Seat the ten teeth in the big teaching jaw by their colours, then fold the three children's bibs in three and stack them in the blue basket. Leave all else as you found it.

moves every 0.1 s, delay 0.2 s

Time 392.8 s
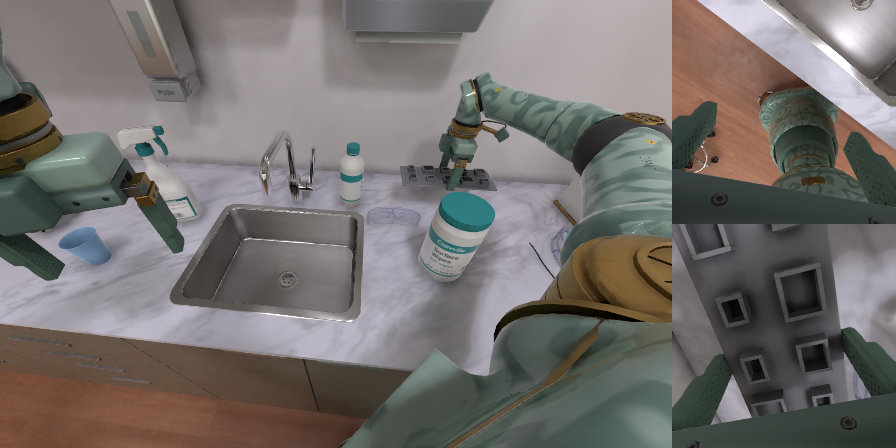C545 R578608402500600500489500401095e594544332 L440557295500600500595500530110e402497233 E462545

R499526501
R499514500
hold
hold
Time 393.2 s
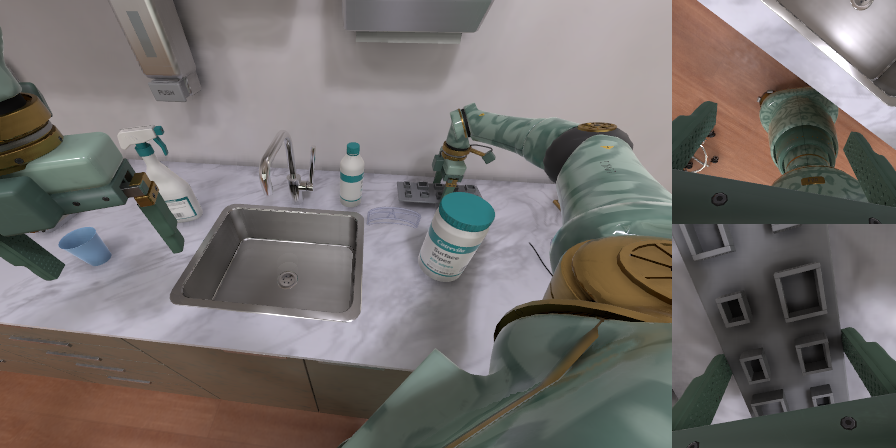C545 R579621404500600500489500401095e590548334 L440557295500600500595500530110e402497233 E462545

R499497499
R499498499
R499503499
R500509499
R500509499
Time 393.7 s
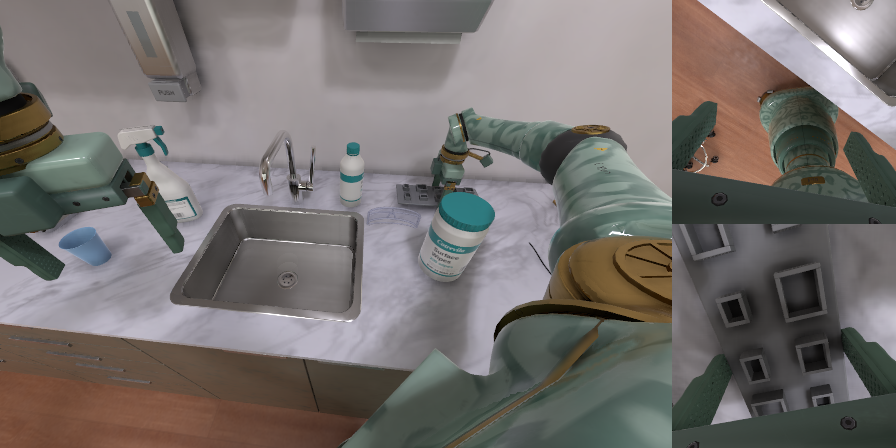C545 R579623404500600500489500401095e590549334 L440557295500600500595500530110e402497233 E462545

R500506500
R500502499
R500500499
hold
